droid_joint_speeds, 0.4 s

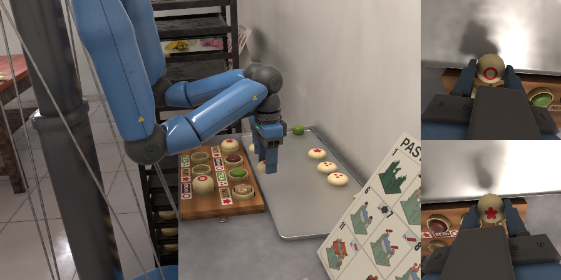R joints -20 1 111 0 -113 13, 411 -95 91, 0 0 -100, 13 -99 0, 46. L joints -20 1 105 0 -106 15, 420 92 57, 1 0 -100, -9 -100 0, 51. Torso joints 745. Base. Camera 242 -934 544, 3 91 -40, 100 -6 -7

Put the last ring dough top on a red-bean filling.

[0.05, -0.41, 0.39, 0.00, 0.02, -0.05, 0.53, -0.40, -0.25, 0.46, 0.01, -0.23, 0.41, 0.50, 0.000, 0.000, 0.000, 0.000]
